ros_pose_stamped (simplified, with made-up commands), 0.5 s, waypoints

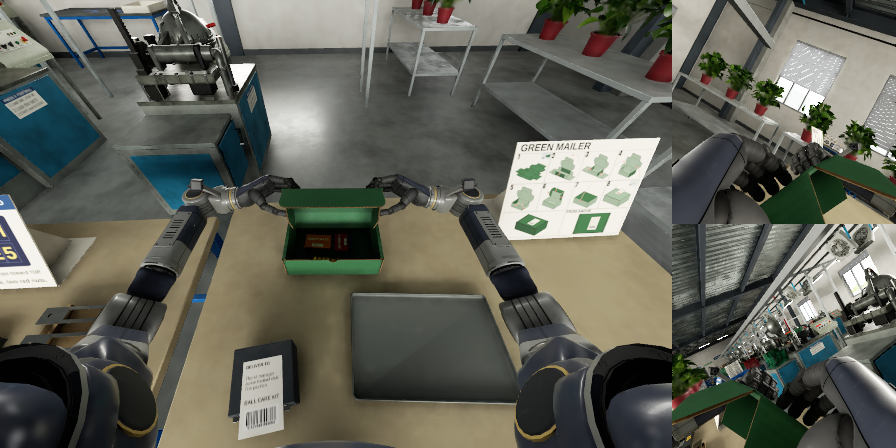R 525 -104 973, -46 86 -22, 78 50 37, 48, tips 15 15 124, 21 78 125, 4 78 125, -13 78 122, -27 81 109. L 524 120 972, -45 -87 -22, -79 50 -37, 48, tips 15 -15 124, 21 -78 125, 4 -78 125, -13 -79 122, -27 -80 109. Base. Head 0 50. Camera 111 0 1378, 64 0 -77, 0 -100 0
right_pose: {position: {x: 0.5248, y: -0.1037, z: 0.9726}, orientation: {x: -0.266, y: -0.733, z: -0.421, w: 0.463}}
right_gripper: {position: 0.0478}
right_thumb: {thumb_x: 0.0154, thumb_y: 0.0155, thumb_z: 0.1244}
right_index: {index_x: 0.0209, index_y: 0.0784, index_z: 0.1254}
right_middle: {middle_x: 0.0043, middle_y: 0.0781, middle_z: 0.1254}
right_ring: {ring_x: -0.0127, ring_y: 0.0785, ring_z: 0.1216}
right_little: {little_x: -0.0270, little_y: 0.0805, little_z: 0.1088}
left_pose: {position: {x: 0.5238, y: 0.1196, z: 0.9718}, orientation: {x: 0.271, y: -0.733, z: 0.422, w: 0.460}}
left_gripper: {position: 0.0478}
left_thumb: {thumb_x: 0.0150, thumb_y: -0.0151, thumb_z: 0.1243}
left_index: {index_x: 0.0210, index_y: -0.0781, index_z: 0.1253}
left_middle: {middle_x: 0.0037, middle_y: -0.0779, middle_z: 0.1251}
left_ring: {ring_x: -0.0127, ring_y: -0.0786, ring_z: 0.1215}
left_little: {little_x: -0.0272, little_y: -0.0804, little_z: 0.1090}
base: {forward: 0.0000, left: 0.0000, turn_left: 0.000}
head: {pan: 0.001, tilt: 0.872}

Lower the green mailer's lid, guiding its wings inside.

right_pose: {position: {x: 0.5105, y: -0.1037, z: 0.9651}, orientation: {x: -0.242, y: -0.758, z: -0.435, w: 0.421}}
right_gripper: {position: 0.0467}
right_thumb: {thumb_x: 0.0151, thumb_y: 0.0159, thumb_z: 0.1244}
right_index: {index_x: 0.0209, index_y: 0.0766, index_z: 0.1254}
right_middle: {middle_x: 0.0033, middle_y: 0.0772, middle_z: 0.1255}
right_ring: {ring_x: -0.0127, ring_y: 0.0789, ring_z: 0.1216}
right_little: {little_x: -0.0271, little_y: 0.0811, little_z: 0.1088}
left_pose: {position: {x: 0.5095, y: 0.1196, z: 0.9654}, orientation: {x: 0.245, y: -0.756, z: 0.440, w: 0.419}}
left_gripper: {position: 0.0475}
left_thumb: {thumb_x: 0.0146, thumb_y: -0.0157, thumb_z: 0.1244}
left_index: {index_x: 0.0208, index_y: -0.0773, index_z: 0.1253}
left_middle: {middle_x: 0.0040, middle_y: -0.0768, middle_z: 0.1251}
left_ring: {ring_x: -0.0127, ring_y: -0.0784, ring_z: 0.1215}
left_little: {little_x: -0.0274, little_y: -0.0810, little_z: 0.1090}
base: {forward: 0.0005, left: 0.0001, turn_left: 0.000}
